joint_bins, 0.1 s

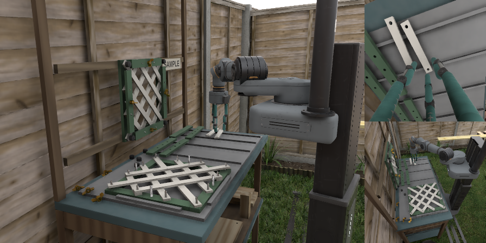R joints -29 78 86 17 -27 92 156, 544 -313 70, 0 1 -100, -79 -62 0, 48. Torso joints 863. Base. Camera -268 1095 476, 58 -78 -22, -80 -60 -1

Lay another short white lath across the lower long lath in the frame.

128 128 127 130 130 125 114 96 128 128 128 128
